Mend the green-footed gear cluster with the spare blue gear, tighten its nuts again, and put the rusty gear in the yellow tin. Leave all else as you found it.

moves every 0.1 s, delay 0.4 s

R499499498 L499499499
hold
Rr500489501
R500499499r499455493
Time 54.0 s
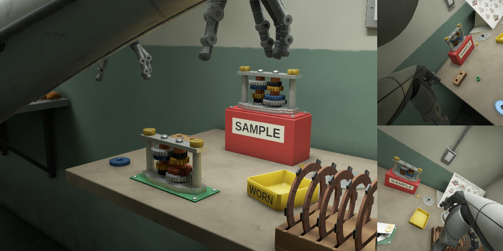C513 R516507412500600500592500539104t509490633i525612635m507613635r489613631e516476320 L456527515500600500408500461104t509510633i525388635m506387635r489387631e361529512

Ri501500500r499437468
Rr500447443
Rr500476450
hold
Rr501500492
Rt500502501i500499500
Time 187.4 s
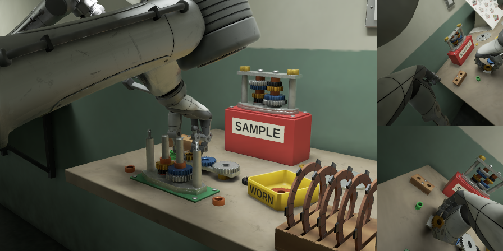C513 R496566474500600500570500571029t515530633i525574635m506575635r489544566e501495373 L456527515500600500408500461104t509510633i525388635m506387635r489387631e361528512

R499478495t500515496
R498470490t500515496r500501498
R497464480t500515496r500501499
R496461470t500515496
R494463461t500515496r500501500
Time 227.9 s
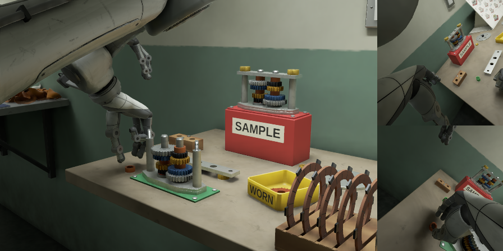C513 R464564468500600500570500572029t515528635i525574636m507573635r489543572e490485379 L456527515500600500408500461104t509510633i525388635m506387635r489387631e361528512

R500505499
R500511499
R499513499
R499511499t501504500i500497500m500499501
R500507498t501506500i500494500m500496501
R500502498m500495500
Rt500503499i500498499m500499499
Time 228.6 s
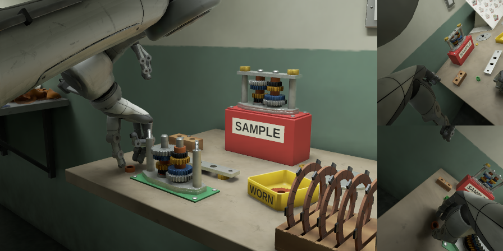C513 R464569468500600500570500571029t515528635i525574636m507573635r489543572e490487380 L456527515500600500408500461104t509510633i525388635m506387635r489387631e361528512

Rt501508498i500497499m500497499r500500499
Rt501512497i499495499m500495499r500500497
Rt501510498
Rt500507498m500497499r500500497
Rt500507498r500500497
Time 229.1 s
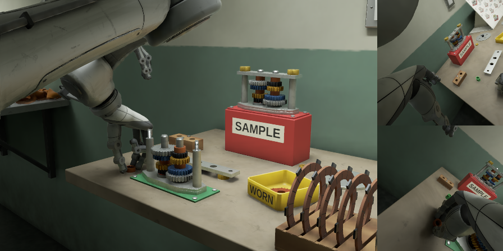C513 R464571468500600500570500572018t516534634i526568635m507569635r489543572e490488380 L456527515500600500408500461104t509510633i525388635m506387635r489387631e361528512

Rt500507498r500500497
Rt500507498r500500497
Rt500508498i500495498r500501497
R499495499t500508498r500501497
R499488499t500508498m500497499r500501497
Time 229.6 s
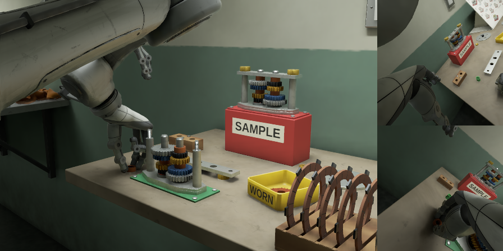C513 R464571468500600500570500572016t516536634i525568636m507568635r489543567e490488380 L456527515500600500408500461104t509510633i525388635m506387635r489387631e361528512

R500477498t500509498r500501497
R502466497t500509498i499495499
R505456494t500509497r500501499
R510450489t500509497m499496498r500502499
R517452482t500510497i499494498
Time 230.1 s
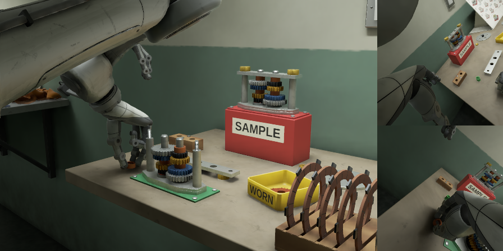C513 R464566468500600500570500571016t516536634i526567635m507568635r489545562e490485379 L456527515500600500408500461104t509510633i525388635m506387635r489387631e361528512

R524459475t500510497
R532476469t500510497
R535494467t500510497
R528508473t500510497
R517514483t500510497
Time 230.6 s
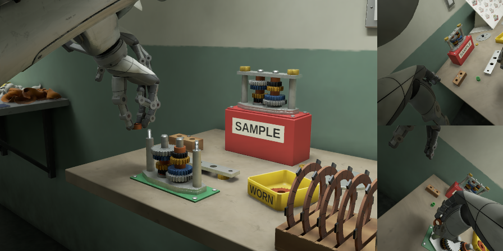C513 R472542461500600500570500572015t516536634i526567635m506567635r489547560e495473366 L456527515500600500408500461104t509510633i525388635m506387635r489387631e361528512

R507510492t500510497
Rt500510497
Rt500510497
Rt500510497
R500500499t500510497
